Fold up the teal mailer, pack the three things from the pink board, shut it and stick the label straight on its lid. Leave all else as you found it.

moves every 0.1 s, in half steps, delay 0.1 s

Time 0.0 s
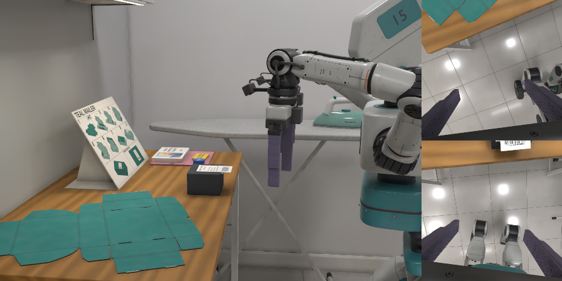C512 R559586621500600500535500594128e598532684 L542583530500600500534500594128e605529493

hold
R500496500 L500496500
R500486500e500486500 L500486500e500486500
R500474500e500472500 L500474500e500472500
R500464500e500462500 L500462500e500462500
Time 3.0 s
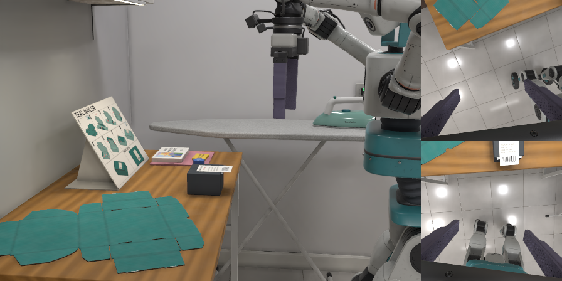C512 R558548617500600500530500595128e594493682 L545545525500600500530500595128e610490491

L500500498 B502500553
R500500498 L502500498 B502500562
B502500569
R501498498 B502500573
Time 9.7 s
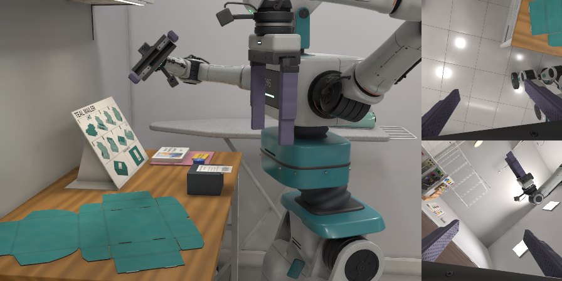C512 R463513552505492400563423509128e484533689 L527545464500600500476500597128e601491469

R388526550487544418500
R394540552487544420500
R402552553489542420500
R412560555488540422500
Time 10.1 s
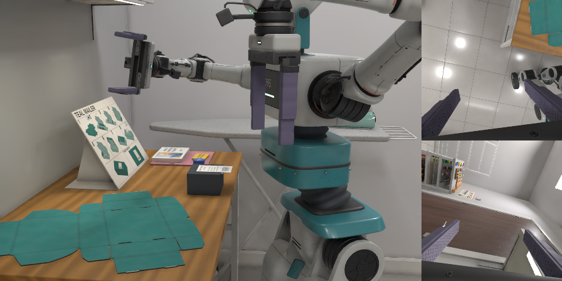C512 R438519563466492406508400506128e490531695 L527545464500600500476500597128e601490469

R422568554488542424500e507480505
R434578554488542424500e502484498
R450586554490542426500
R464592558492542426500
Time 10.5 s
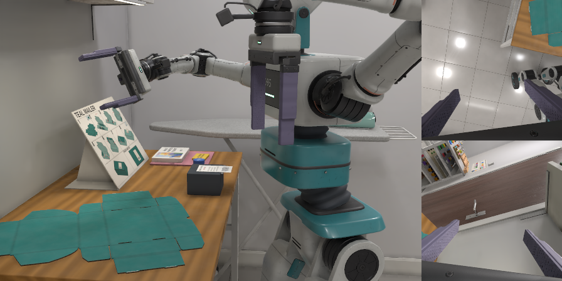C512 R421534575440512421455413521128e492526697 L527545464500600500476500597128e601490469

R482598560492542426500
R498602562493544428500
R516604565497546431500
R530602565499546431500e499488496
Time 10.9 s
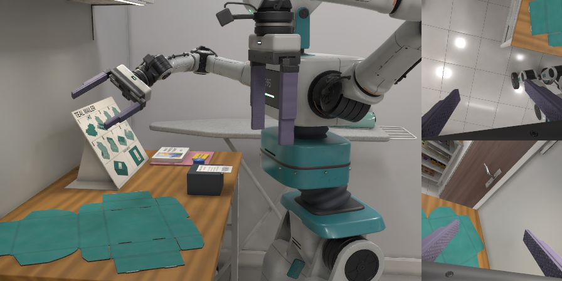C512 R416555588432544441427450546128e492524697 L527545464500600500476500597128e601490469

R548598567503544434500
R561590569507544434500
R576584569509544435500
R586574568512544437500
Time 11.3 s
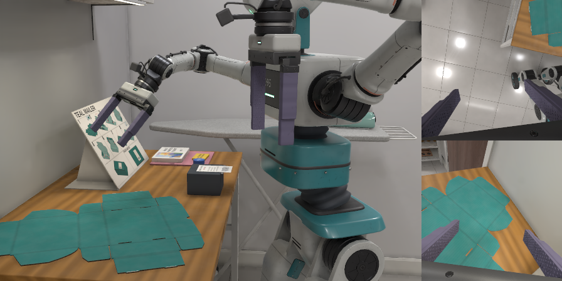C512 R426576603446576463431486571128e492523697 L527545464500600500476500597128e601490469

R597562572518544440500e499488496
R605548573522542442500e499486496
R612532571526540445500e499488496
R608526565525534449460e497492494
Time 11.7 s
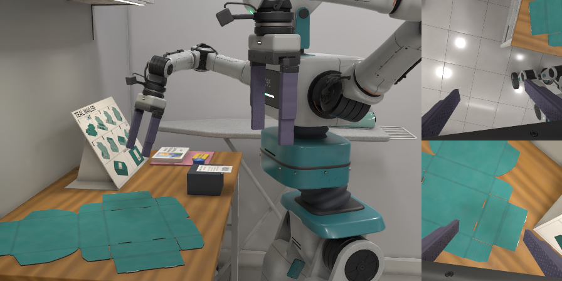C512 R447590618477596486457503590128e493522696 L527545464500600500476500597128e601490469

R571550530514520468460
R529584492500506486460
R509604481493500495500
R500600486490500499460
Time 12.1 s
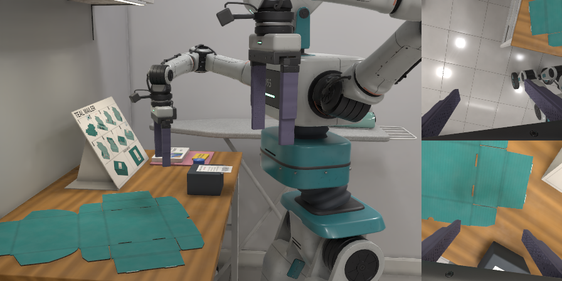C512 R463601625501600498473502596111e491524695 L527545464500600500476500597128e601490469

R501582494492500499460
R500558498e498518502
R498530500498500502500e498506498
R498510500498500502500
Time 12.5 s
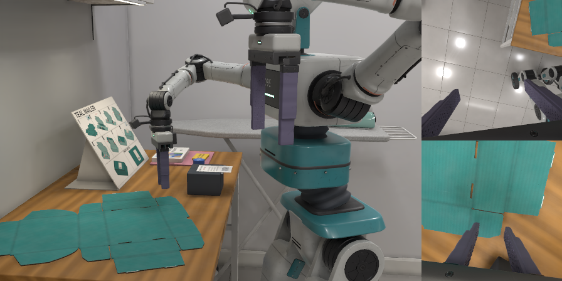C512 R463619623503600493473507596050e489531694 L527544464500600500476500597128e601490469

hold
hold
hold
L500502498
L500508498504496503500
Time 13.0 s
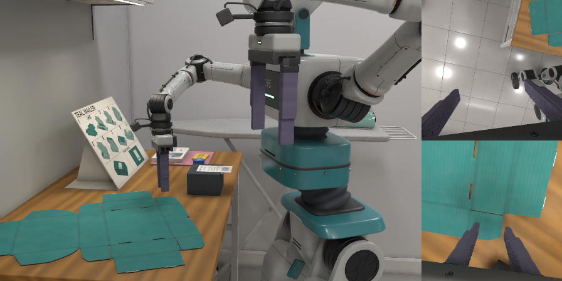C512 R463621623502600492473508596050e489531695 L527545464500600500476500597128e601491469

L501516496505492505500
L499524494509490507500
L495532493513488508500e515540476
L493542495515486510500e514552472
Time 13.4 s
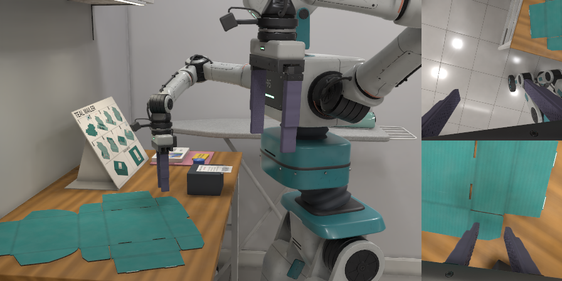C512 R463621623502600492473508596050e489531695 L527548463497600504471495596128e603494467

L486550500517486510500e512562469
L479556509521486511500e506570469
L469562520523486509500e498578467
L457564533523488509500e486586466
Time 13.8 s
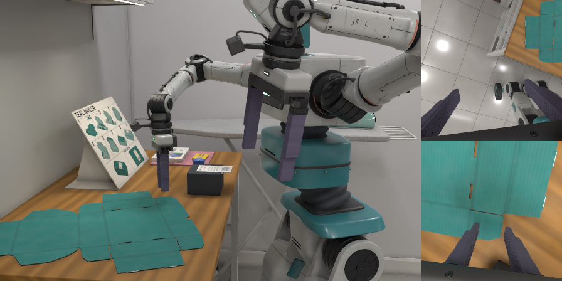C512 R463621623502600492473508596050e489531695 L524558464488598517462480590128e605508461

L447564547523492509500e476584469
L441564561524496505500e460580470
L442564575522498499500e441580470
L440560589519500494500e427576476
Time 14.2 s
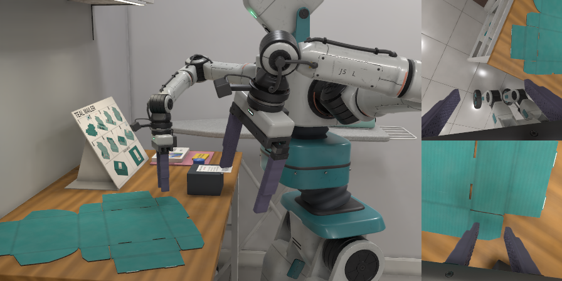C512 R463621623502600492473508596050e489531695 L512574475481592535458460581128e596530452

L440552599513504492500
L445544608509508491500e403556489
L449534610503510492500e402518497
L455526609495512493500e395500504
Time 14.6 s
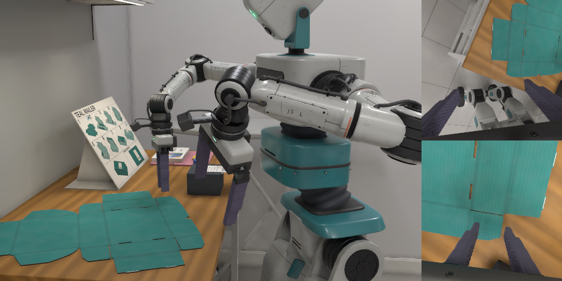C512 R463621623502600492473508596050e489531695 L501584494487589544458455579128e581542450

R500500500 L464524602491514493500e393496512
L474522591487514494500e399486519
L479518578482512496500e408474522
L485516565478510499500e416466525
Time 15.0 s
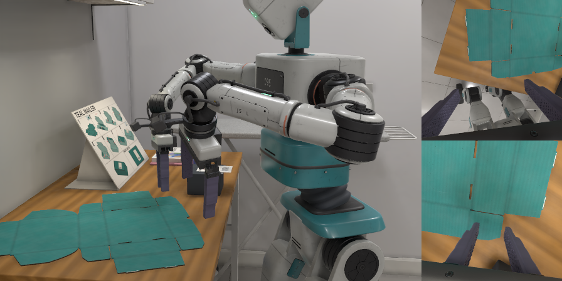C512 R463620623502600492473508596050e489531695 L492590517497592538464463586128e558540452

L489514551478510501500e427460531
L493514537478508501500e437454532
L495512526478506501500e450460528
L496510518479504503500e458464529
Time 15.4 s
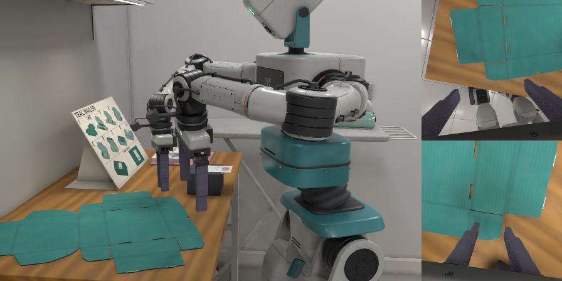C512 R463621623502600492473508596050e489531695 L490593528500598522470479593128e541532459

L494506511483502504500e469466524
L497504506488502502500e480474517
L498502502492502501500
hold
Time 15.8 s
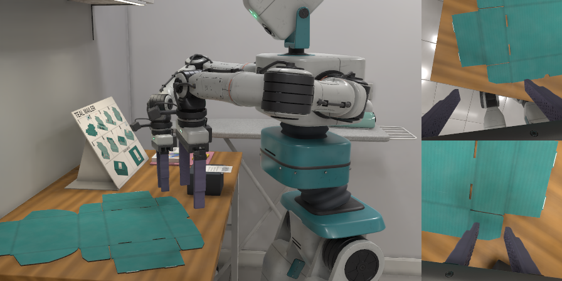C512 R463621623502600492473508596050e489531695 L489595531499600508473492596128e533524465

hold
hold
L498524512500500502460
L495554522500500502460
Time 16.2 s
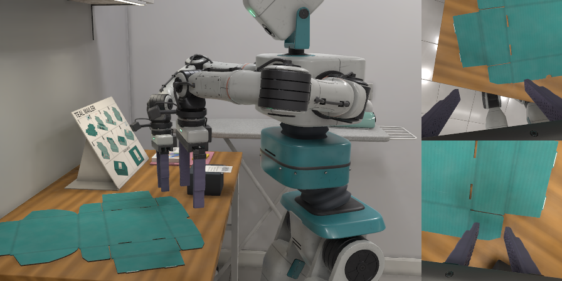C512 R463621623502600492473508596050e489531695 L489595531499600507473493596128e533524465

L495584522502500500460e478532511
L494602515e483540508
L497594508502500502460
L500568502502500502460
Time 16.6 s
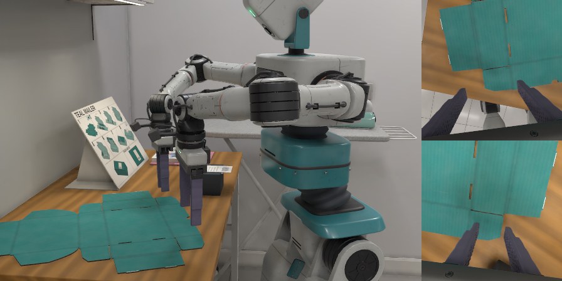C512 R463621623502600492473508596050e489531695 L488611535498600507473492596090e528531467

L500534500
hold
hold
L500500500
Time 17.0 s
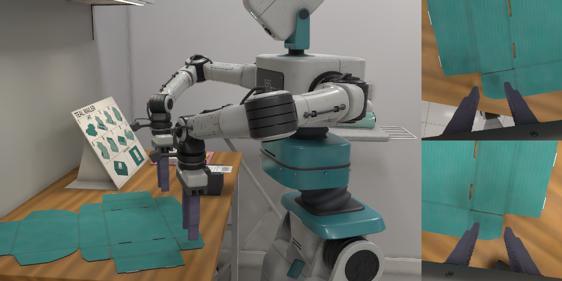C512 R463621623502600492473508596050e489531695 L488621535497600508473491596050e527536467

R500502500 L500502502
R504518501 L501518504
R506534501 L503532504
R504538501 L503538504
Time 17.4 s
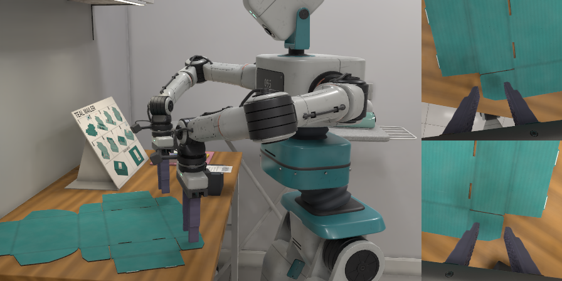C512 R464623623502600492473508596050e489532695 L488623536497600508473491596050e527537468

R502532500 L502534502
R500520500 L500520502
hold
hold
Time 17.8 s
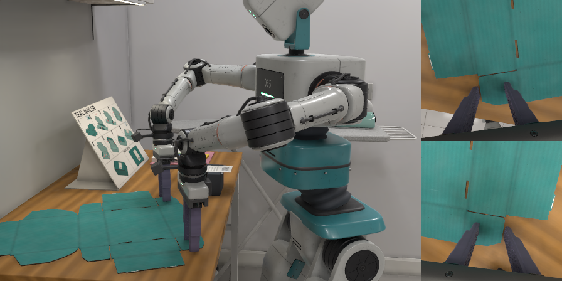C512 R464629623502600492473508596050e488534694 L488629536497600508473492596050e526540469

R500506500 L500508500
R500510500 L500512500
hold
hold
R499506494 L496508503
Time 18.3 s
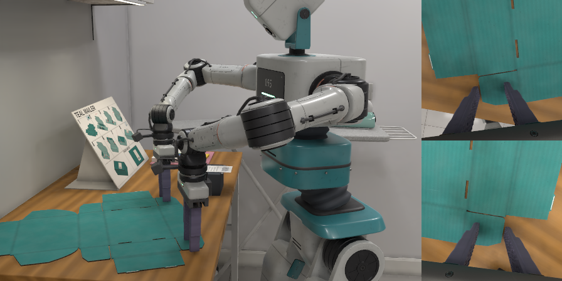C512 R464629623502600493473507596049e488534693 L488629536497600507473492596050e526540469

R499504490 L493506507
R500502488 L490504511
R500500486 L490502513
R499492490 L492494511
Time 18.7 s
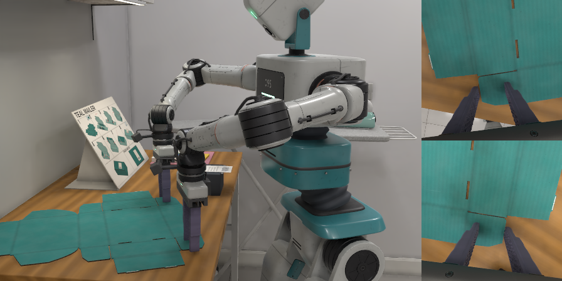C512 R464629622502600493473507596050e487535692 L488629537498600506472494596050e525540470

R501482490494500499500 L492484511
R504466486492500497500 L494466513510502503500e509484491
R507454481488500496500 L495454520513502506500e514476486
R508446471480498495500 L492446529519500507500
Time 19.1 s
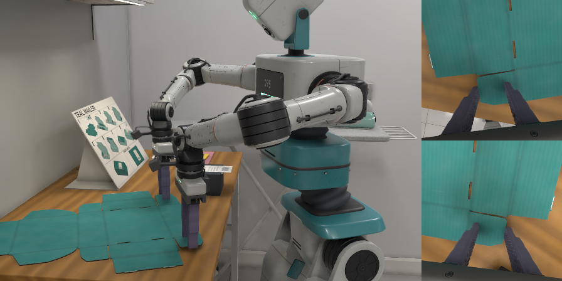C512 R464625622502600492474508596051e488533693 L487626537498600507473492596051e525539470

R511444461474498495500e519488521 L491442539523500507500
R515448450473498494500 L487444553527500508500
R516458442475500493489 L484456560527500508489
R518474438477500493500 L483474564523500507500
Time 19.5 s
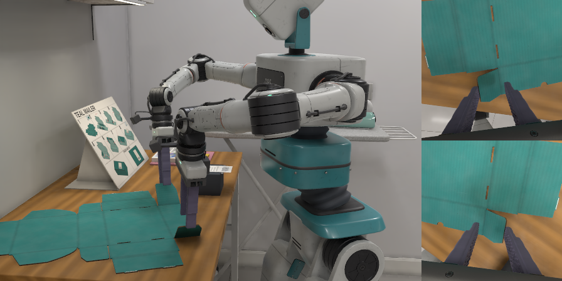C512 R465613616505598479474522594051e491530697 L486613543494598520473479594051e529534467

R518492438483500494500 L483492564520502505500
R519510436488498496500 L483510564
R519524434 L481526564506500501500
R516540444e467506457 L484542556
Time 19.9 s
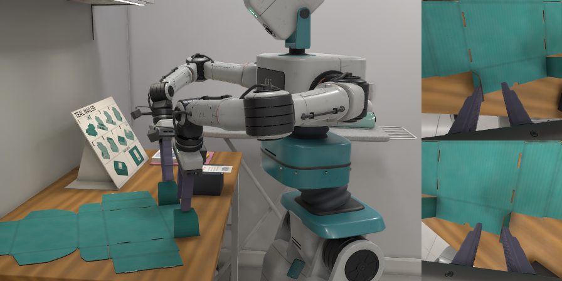C512 R469608603509594468474533591039e488531694 L482608557490594532475466591039e525536470

R513546451 L485544550
R511544465 L492544533e478518525
R507546481 L495548520
R501544492 L497544508
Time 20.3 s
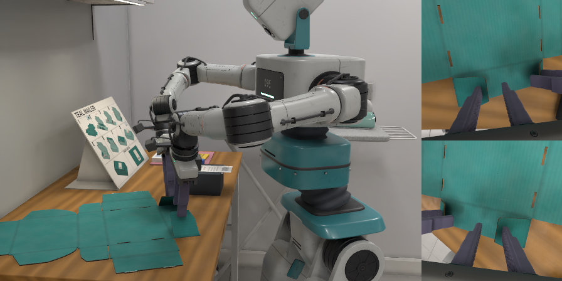C512 R472618592509594467474534590040e482533685 L479618567491594533475466591040e517541478

R500538498 L500536502
R500524502 L498524498
R499508504500500500510 L501510496500500500510
R496482514504500501500 L502482486496500499500
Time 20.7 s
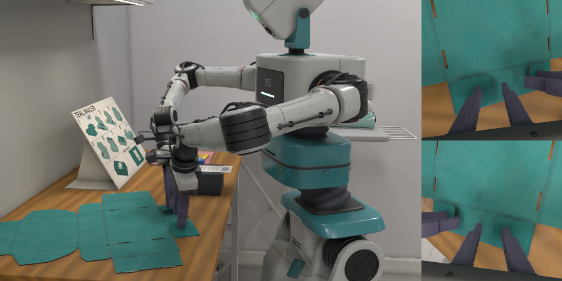C512 R472624591509594467474534590039e481536683 L479625568490594533475465590040e517544479

R492454529508500501500 L508454471492500497500
R485442550512500504500 L515444448488500496500
R477454570516500504500 L516456427484500496500e522456471
R451480566514500502500 L491478418486500496500e524470473
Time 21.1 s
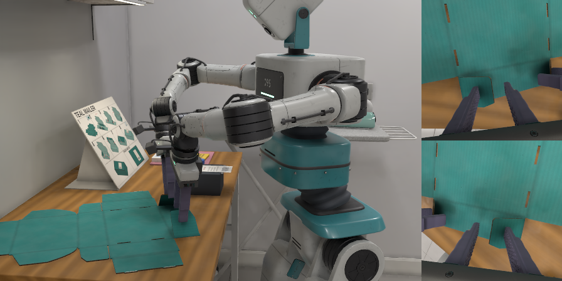C512 R470617598507596472474529592050e483532687 L481617561492596528474471592050e519539476

R423498550510500501500 L461496416490500497500e519488480
R405510530510500501500 L435510425492500497500e503502496
R399514513510500503500 L420514437492500497500e486504514
R397516502508500503500 L413516444490500497500
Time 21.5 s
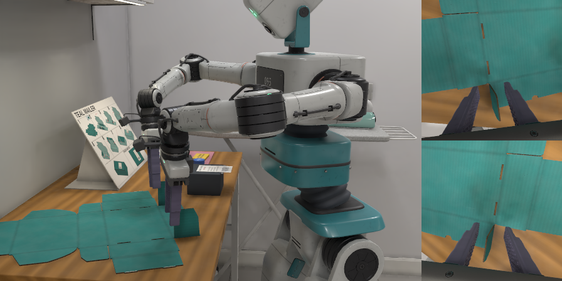C512 R455615609506598480474521594050e484530688 L474615544494598520473479594050e523536472

R393516498508500503500 L410514446490500499500
R396516496508500503500e467510431 L410516448492500499500
R395518498507500505500e468508423 L408518447492500499500
R393518498507500505500 L408516449492500501500
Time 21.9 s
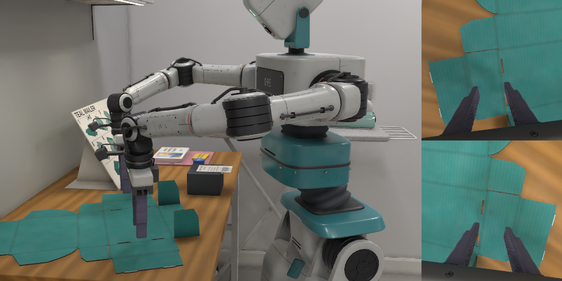C512 R430619609505599486473514595050e475533670 L452619531497599514473486595050e514539481

R397516498507500505500 L412516452492500501500
R418514497508502503500 L427512460492500501500
R442512498 L447510471
R468506498503500504500 L472506484
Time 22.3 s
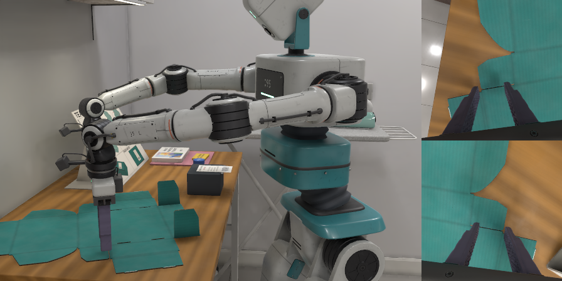C512 R412622609504600491473510596050e471538655 L436622522498600509473490596050e508542492

Le495492509
R498500500
hold
R500504500 L500504500
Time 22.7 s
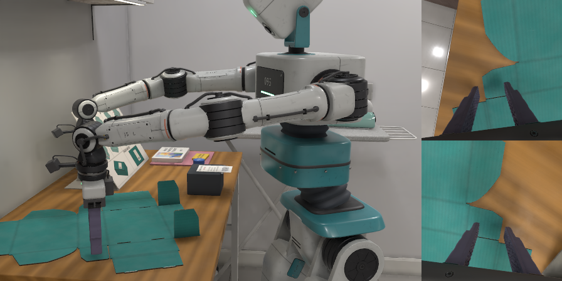C512 R408622609502600492473508596050e471539649 L433622520497600508474491596050e506541496

R500516500 L498516502
R500530502 L495530505
R500534500 L495534505
R500526498 L497526504
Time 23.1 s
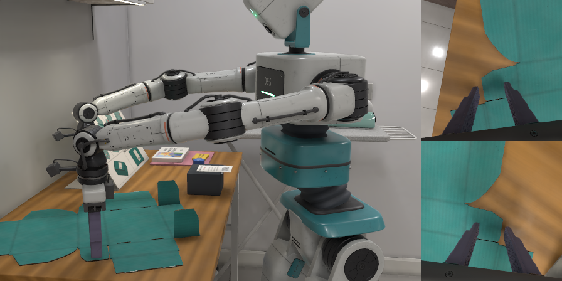C512 R408626609502600492473508596050e471541649 L432626520497600508473491596050e506544497

R501512492 L497512508
R502502486 L496504512
R502502486 L496504516
R502502488 L496502516
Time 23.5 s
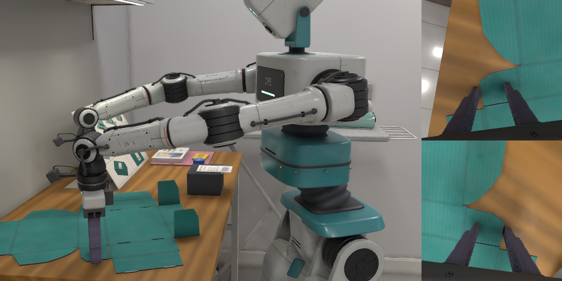C512 R408629608502600493473507596050e471543647 L432629521497600507473492596050e505546499

R503494492498502500500 L498494514
R503482492496500499500 L498482514
R504466488492500497500 L498466516508502501500
R505454480488500496500 L495454520512502504500
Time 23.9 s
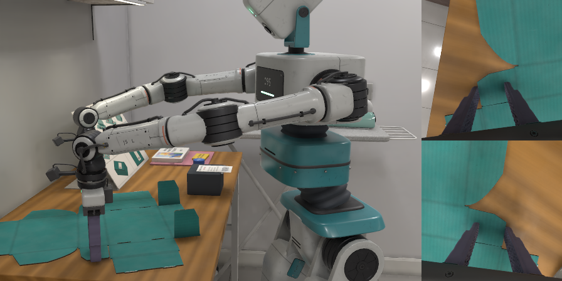C512 R408627607502600493474507596051e471542648 L432627522497600507473493596051e505545500

R508446471482500496500 L492446529518500504500
R509442461476498495500 L491442539524500505500
R513448449475498493500 L487448551525502507500
R516458442475498493489 L486458561525502507489
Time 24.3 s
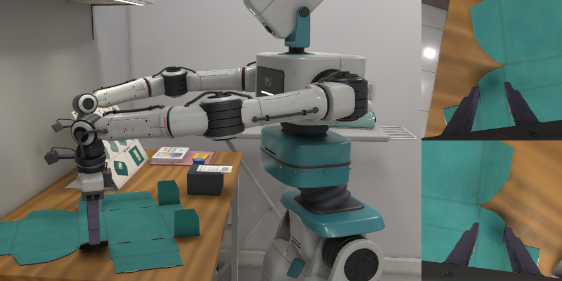C512 R409616603504598483474517595051e471538652 L431616526495598517474482595051e506541496

R517474436477500493500e500494498 L483474564524500505500
R516490438483500494500 L483490564518500504500
R517510434490498497500 L483508566512500502500
R517524436 L483524564e484510546
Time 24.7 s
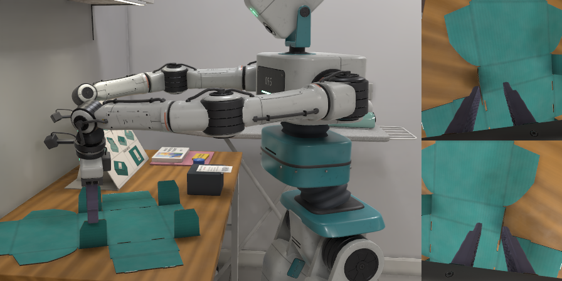C512 R413608591508595469475532591039e471536651 L427608538490595531475468591040e506540497

R516540444498500500500 L484540558e485512550
R512548453 L485546550
R510546467 L491544535
R505544478 L495546520
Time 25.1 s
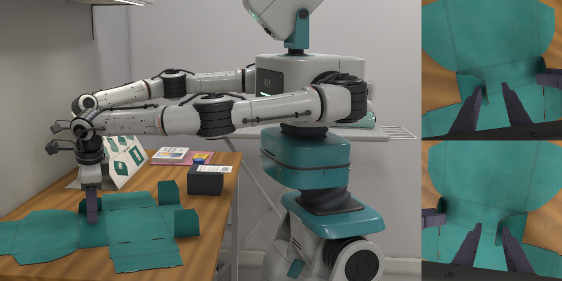C512 R416615579509594467475534591040e471541644 L424615550491594533475466591040e502544508

R501544492 L497544508
R500538498 L498538502
R500524502 L498526498
R499508504500500500511 L501510496498500500511
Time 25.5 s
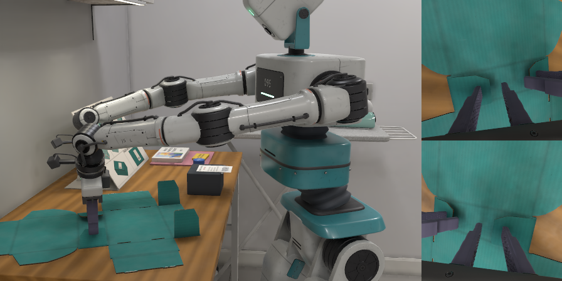C512 R417624576509594467475534591039e471546641 L423624553491594533475465590040e502549513

R496482514504500501500e495478505 L504482486494500499500
R492454529508500501500 L508452471492500499500
R485442552514500504500 L513442445488500496500
R486456573516500504500 L525456431484500496500
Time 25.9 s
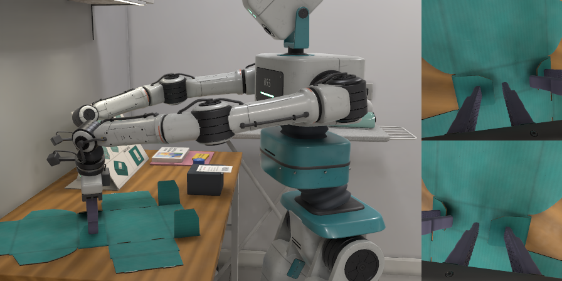C512 R416620579508595469475532591050e471542643 L424620550491595530475469592050e502546509

R508478580514500502500 L547480436486500496500
R536496579510500501489 L571496449490500497489e535478406
R552506580508500503500e517476601 L586506457492500497500e545480407
R557514584508500501500e523478596 L592514458493500495500e550486416
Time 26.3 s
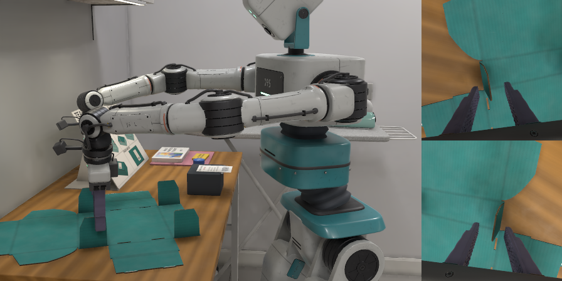C512 R418614596505598479474522594050e472536657 L434614536493598521474478594051e507540493

R546518591508500501500e527486584 L586518447493500495500e552490426
R531524601510500501500e530496577 L578524430493500495500e554496430
R520522606510500501500e531502569 L573522419492502497500
R520522608510498501500e534504565 L572522417490502497500
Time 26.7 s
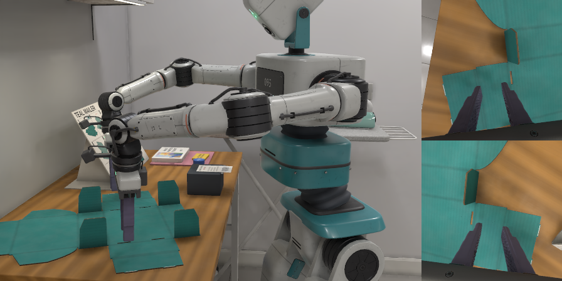C512 R427618616503599485474515595039e478533676 L452618524495599515473485595040e519537476

R518518593508498501500e533500555 L560520429492500497500
R513516570506500499500e524498535 L545516448495500495500
R507510539 L526510469
R502502514 L510504487498500498500
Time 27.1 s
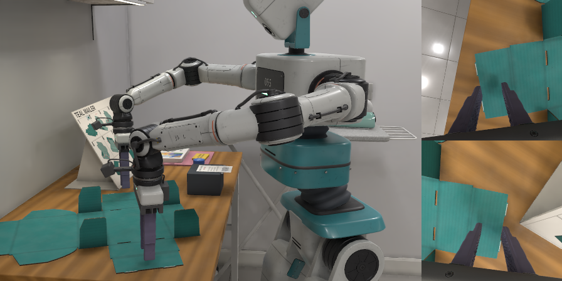C512 R431622636502600491474509596039e484533688 L465622509496599509474490596040e530537465

hold
hold
R498518498 L500516500
R499532496 L500532500
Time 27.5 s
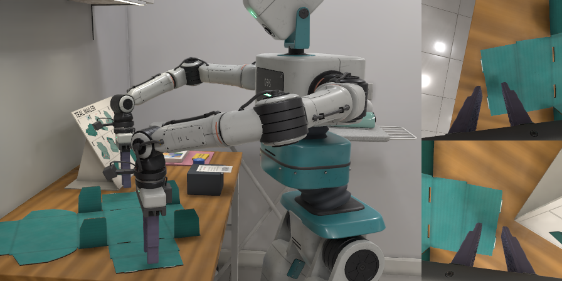C512 R431622638503600491474509596039e485533689 L467623508497600509474491596040e531537464

R501532496 L498534502
R501524496 L497522504
R501512490500500502500 L497512510
R504504484 L496504516
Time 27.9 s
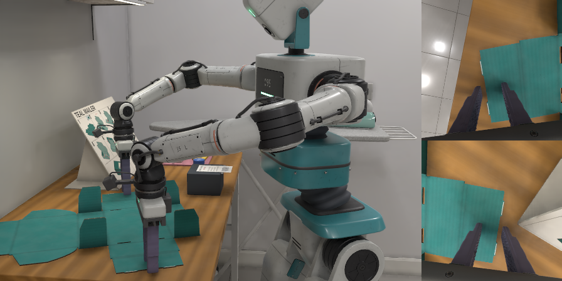C512 R431629637503600491474509596039e484536688 L467629508498600509474491596040e530540465

R504504482 L495504520
R504502484 L496502518
R504494488 L496494514
R503484490 L496484512
